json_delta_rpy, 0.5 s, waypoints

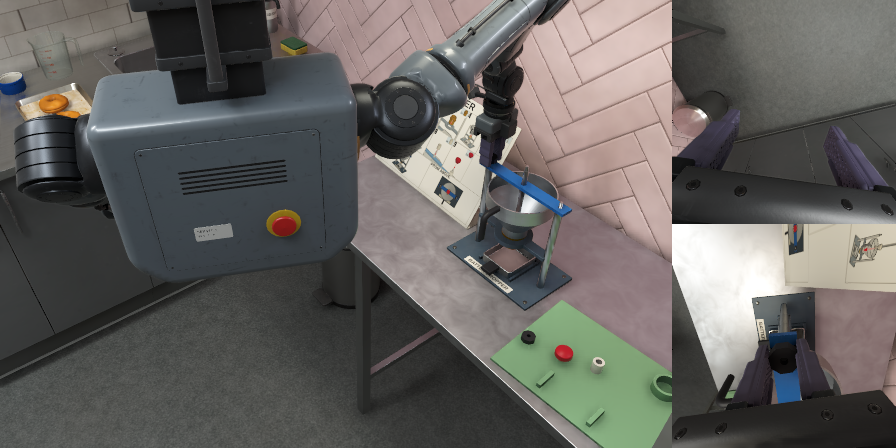R 417 -576 274, 0 0 -100, 52 -86 0, 29. L 636 204 232, 0 0 -100, 0 100 0, 94. Base. Camera -749 -36 1159, 75 -10 -66, -17 -99 -3

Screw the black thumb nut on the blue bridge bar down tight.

{"right": {"position": {"x": -0.4, "y": -0.4, "z": -0.1}, "rotation": {"roll": 0.0, "pitch": 0.0, "yaw": -59.3}, "grip": 0.00}, "left": {"position": {"x": -0.2, "y": 0.3, "z": -0.2}}, "base": {"forward": 0.1, "left": 0.1, "turn_left": 0.0}}
